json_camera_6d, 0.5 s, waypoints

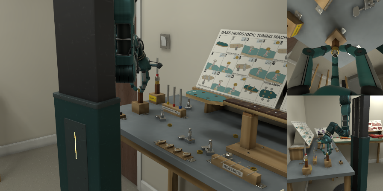R -16 -35 1653, -3 96 29, -64 21 -74, 26, tips 0 -22 152, 18 11 152, -18 10 152. Base. Camera 1362, 0 -96 -26
{"arm": {"position": [-0.016, -0.035, 1.653], "rotation": [0.767, 0.208, -0.607, -0.641, 0.206, -0.739], "gripper": 0.026, "thumb": [0.000, -0.022, 0.152], "index": [0.018, 0.011, 0.152], "middle": [-0.018, 0.010, 0.152]}, "base": [0.000, 0.000, 0.000]}

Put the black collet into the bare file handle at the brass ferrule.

{"arm": {"position": [-0.018, -0.055, 1.645], "rotation": [0.764, 0.209, -0.610, -0.645, 0.206, -0.736], "gripper": 0.029, "thumb": [0.000, -0.023, 0.152], "index": [0.019, 0.011, 0.152], "middle": [-0.020, 0.011, 0.152]}, "base": [0.000, 0.000, 0.000]}
